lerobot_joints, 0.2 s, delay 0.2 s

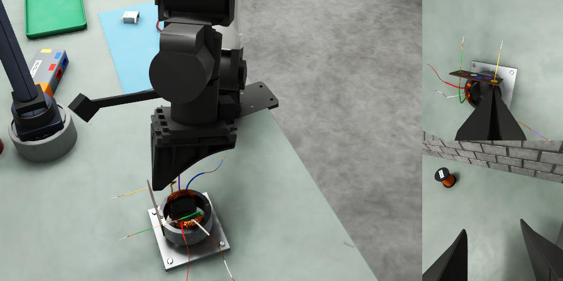R joints -45 -22 141 51 46 114, 315 -345 123, 58 40 -71, 47 -88 -11, 75. L joints 35 -32 140 49 89 113, 234 126 91, 30 -24 -92, -92 16 -34, 1. Camera 589 57 556, -62 26 -74, 41 91 -3
{"right_j1.pos": -44.8, "right_j2.pos": -22.4, "right_j3.pos": 140.8, "right_j4.pos": 50.8, "right_j5.pos": 46.2, "right_j6.pos": 114.0, "right_grip.pos": 100, "left_j1.pos": 34.8, "left_j2.pos": -31.5, "left_j3.pos": 140.0, "left_j4.pos": 49.0, "left_j5.pos": 88.8, "left_j6.pos": 113.3, "left_grip.pos": 2}

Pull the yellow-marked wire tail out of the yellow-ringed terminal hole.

{"right_j1.pos": -44.8, "right_j2.pos": -22.4, "right_j3.pos": 140.8, "right_j4.pos": 50.8, "right_j5.pos": 46.2, "right_j6.pos": 114.0, "right_grip.pos": 100, "left_j1.pos": 31.3, "left_j2.pos": -32.8, "left_j3.pos": 140.0, "left_j4.pos": 50.5, "left_j5.pos": 87.0, "left_j6.pos": 108.9, "left_grip.pos": 0}
